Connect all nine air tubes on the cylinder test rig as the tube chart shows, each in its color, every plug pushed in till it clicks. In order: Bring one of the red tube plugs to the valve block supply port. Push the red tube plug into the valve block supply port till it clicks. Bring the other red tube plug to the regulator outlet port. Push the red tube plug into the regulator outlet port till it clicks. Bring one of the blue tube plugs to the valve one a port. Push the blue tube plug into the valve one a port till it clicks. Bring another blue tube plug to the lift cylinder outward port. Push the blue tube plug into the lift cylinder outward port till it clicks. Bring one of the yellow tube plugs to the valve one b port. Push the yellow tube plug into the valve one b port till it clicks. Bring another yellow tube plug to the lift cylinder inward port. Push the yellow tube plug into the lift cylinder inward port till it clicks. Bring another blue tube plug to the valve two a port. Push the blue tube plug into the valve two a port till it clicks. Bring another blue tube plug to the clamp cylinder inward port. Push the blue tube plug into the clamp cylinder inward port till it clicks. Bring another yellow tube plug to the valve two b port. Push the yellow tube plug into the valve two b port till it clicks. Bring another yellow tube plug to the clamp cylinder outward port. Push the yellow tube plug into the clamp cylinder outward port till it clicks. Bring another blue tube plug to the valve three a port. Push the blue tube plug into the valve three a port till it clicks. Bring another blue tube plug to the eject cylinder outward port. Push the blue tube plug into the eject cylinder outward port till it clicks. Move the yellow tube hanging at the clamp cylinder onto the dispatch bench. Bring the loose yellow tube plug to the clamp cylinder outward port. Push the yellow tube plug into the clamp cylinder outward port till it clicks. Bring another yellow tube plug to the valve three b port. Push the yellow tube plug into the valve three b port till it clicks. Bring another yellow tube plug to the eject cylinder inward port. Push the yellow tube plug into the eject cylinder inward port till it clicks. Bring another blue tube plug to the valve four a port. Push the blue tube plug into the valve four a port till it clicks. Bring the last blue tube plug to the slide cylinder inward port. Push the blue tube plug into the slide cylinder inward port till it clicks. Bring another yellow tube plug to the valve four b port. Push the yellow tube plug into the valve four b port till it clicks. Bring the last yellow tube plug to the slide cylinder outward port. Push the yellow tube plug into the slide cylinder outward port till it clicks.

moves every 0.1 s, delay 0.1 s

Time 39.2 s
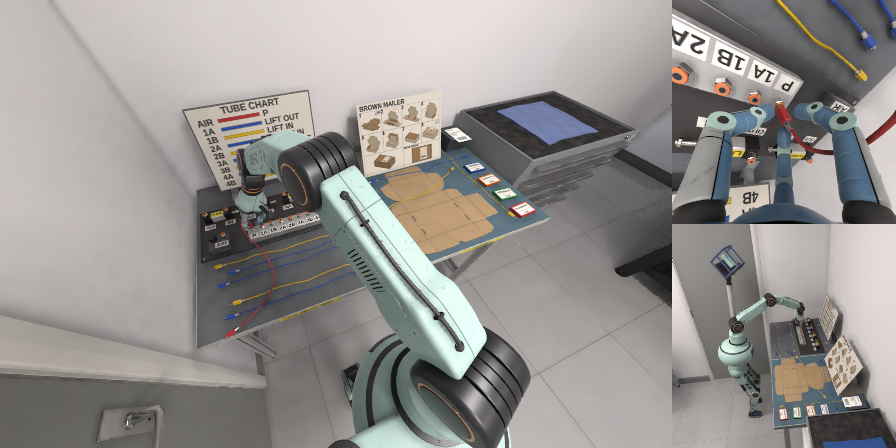C553 R428662373473596490409471469027t500479646i519511647m481511647e495563321 E480553

R499500500502500494500
hold
hold
hold
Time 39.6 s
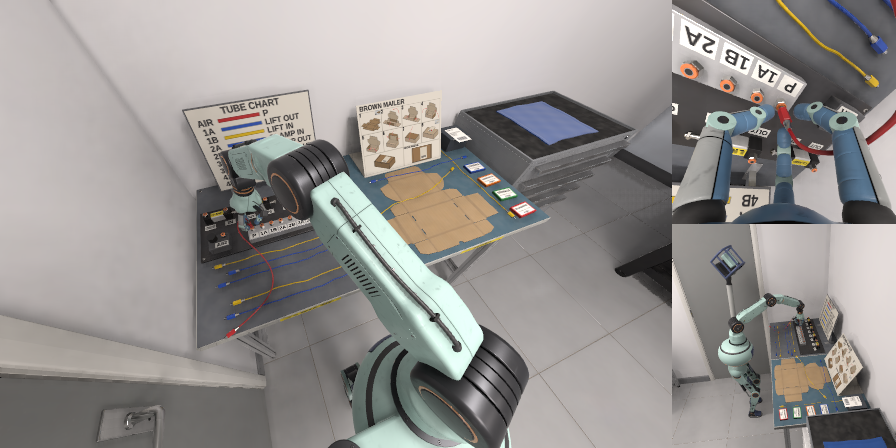C553 R428662374483598494407482468027t500479646i519511647m481511647e491565319 E480553

hold
hold
hold
hold
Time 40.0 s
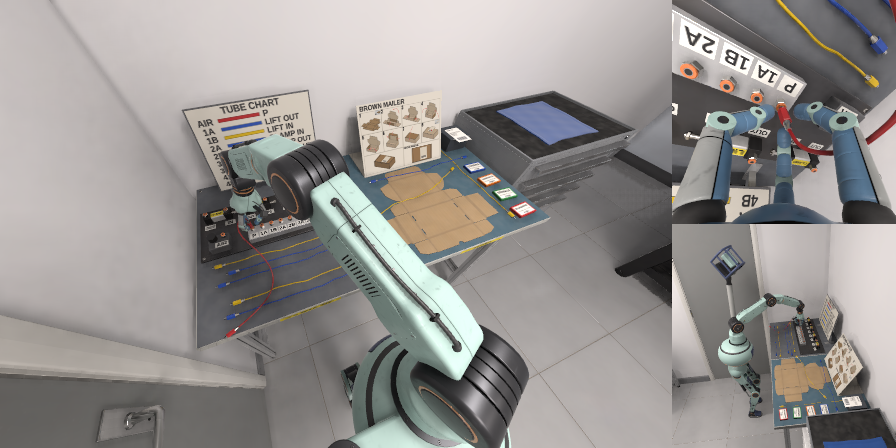C553 R428662374483598494407482468027t500479646i519511647m481511647e491565319 E480553

R499500499t500504501i496498500m505497500
R499500498
R499500499t500505500i495497500m505497500
Rt500506500i495497500m505497500
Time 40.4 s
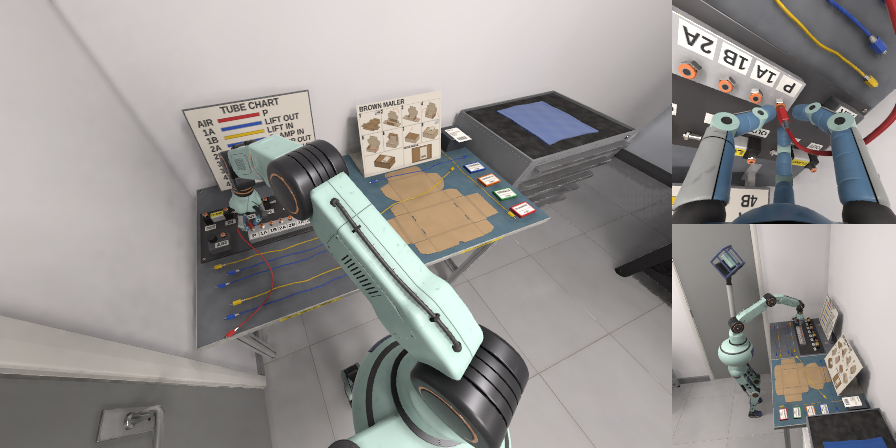C553 R427662373483598494407482468021t500482647i516509647m485509647e491565319 E480553

Rt500506500i495497500m505497500
Rt500506500i495497500m505497500
Rt500501499i495497499
Rt500508496i491495495m510494494
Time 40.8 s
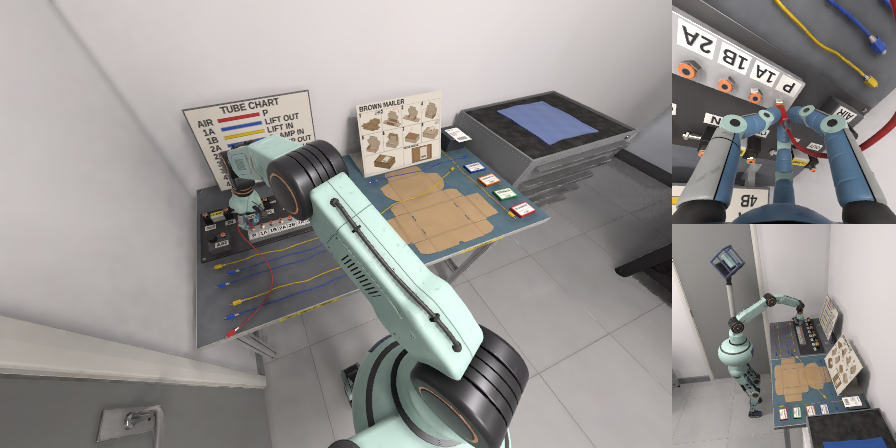C553 R427662373483598494407482468010t500487648i512507647m489507648e491565319 E480553

R500501500t500521488i476486482m525485481
R500502501t500532479i465480467m537479465
R500504501t500534475i462478462m539477460
R500507500
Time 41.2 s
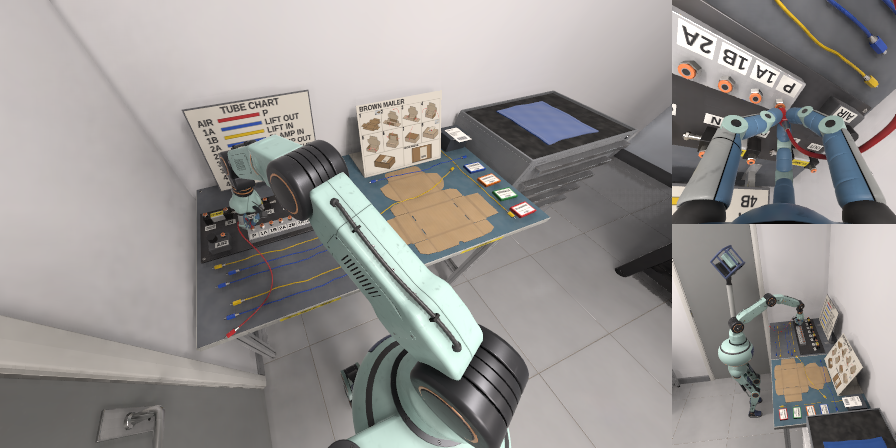C553 R427662373483598494407482468006t500490646i510506646m491506647e491565319 E480553

R500510500t500532476
R500513500500500499500
R499515499
R499513499
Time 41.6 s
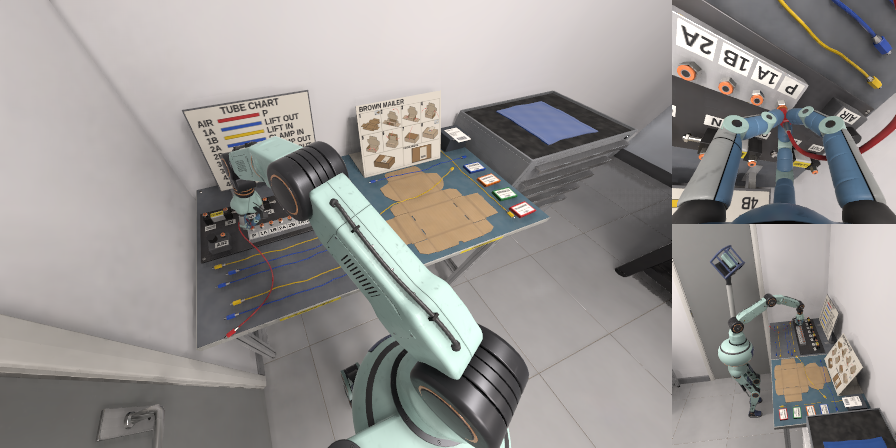C553 R427664374484598494407482468005t500491645i509506646m491507647e491567320 E480553

hold
hold
R499508499
R499503499
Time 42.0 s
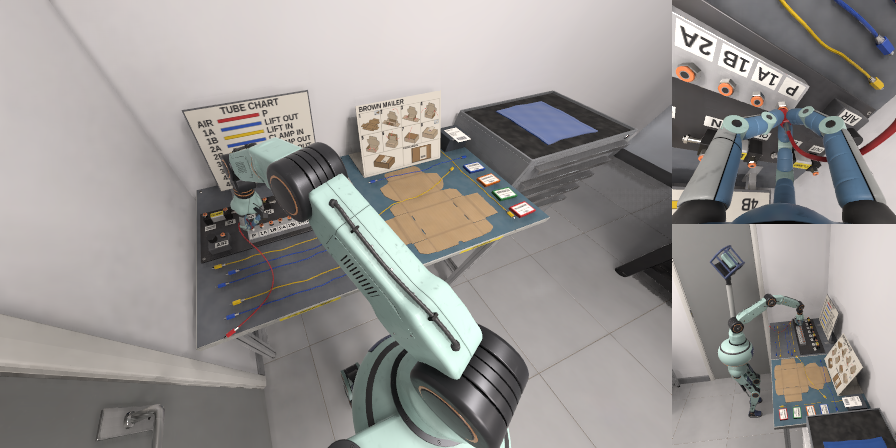C553 R427664374483598494407482468005t500491645i509506646m491507646e490567320 E480553

R499501499
R499499499500500500500
hold
R499499500
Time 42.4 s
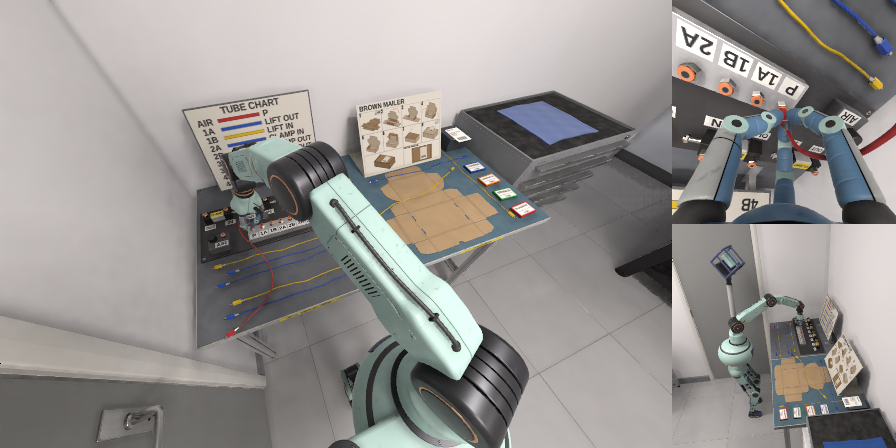C553 R428663373484599494407483468005t500491646i509506646m491506647e491566319 E480553

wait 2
Rt500528480i466480468m535479466
R499500499t500514491i481488485m520487484
Rt500495499i501500498m499500497
Rt500489501i509505501m490505500
R500499500t500488501i510506501m489506500
